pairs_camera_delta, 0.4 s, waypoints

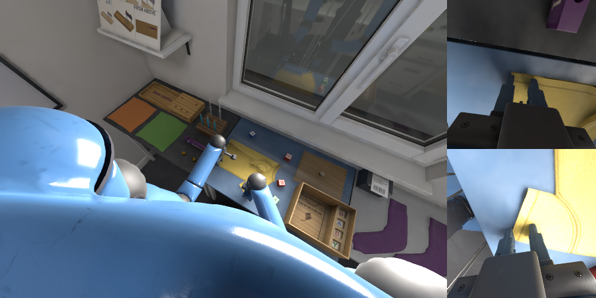R 134 242 804, 0 48 88, 53 -74 41, 26. L -29 77 896, 0 48 88, 53 -74 41, 25. Base. Camera 838, 0 -48 -88

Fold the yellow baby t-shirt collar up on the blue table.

R: position x=+0 y=+1 z=+3 rotation rx=+0.0 ry=+0.1 rz=+0.1 | L: position x=+0 y=+1 z=+2 rotation rx=-0.1 ry=+0.0 rz=+0.0 grip=+1 | base forward=+0 left=+0 turn_left=+0.0
